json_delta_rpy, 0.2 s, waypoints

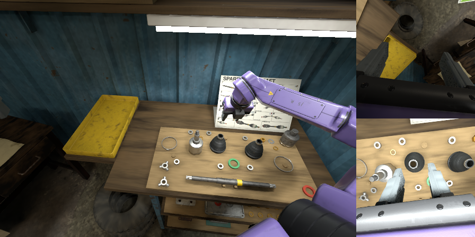R 473 -420 248, 30 -17 -94, -42 -91 3, 44. L 497 259 491, 0 0 -100, 0 100 0, 94. Base. Head -23 45. Camera 125 -33 713, 65 -28 -71, -40 -92 0

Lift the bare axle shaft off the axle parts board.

{"right": {"position": {"x": 2.6, "y": -6.6, "z": -4.2}, "rotation": {"roll": 1.0, "pitch": -1.5, "yaw": -4.5}}, "left": {"position": {"x": 0.1, "y": 0.4, "z": -0.1}}, "base": {"forward": 0.2, "left": 0.0, "turn_left": 0.0}, "head": {"pan": 0.1, "tilt": 0.0}}
